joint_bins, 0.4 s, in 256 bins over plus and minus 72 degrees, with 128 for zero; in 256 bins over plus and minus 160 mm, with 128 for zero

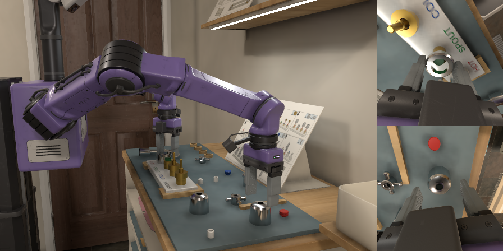R joints 130 45 27 76 -30 -82 18, 569 -418 82, 0 0 -100, 25 -97 0, 72. L joints 102 24 83 109 -48 -102 -21, 408 12 94, 0 0 -100, -70 72 0, 53. Torso joints 720. Base. Camera 226 -1140 395, 22 96 -17, 98 -22 -1

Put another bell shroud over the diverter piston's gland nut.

124 128 128 129 126 133 127 196 126 127 127 127 126 130 128 117 128 128 128 128
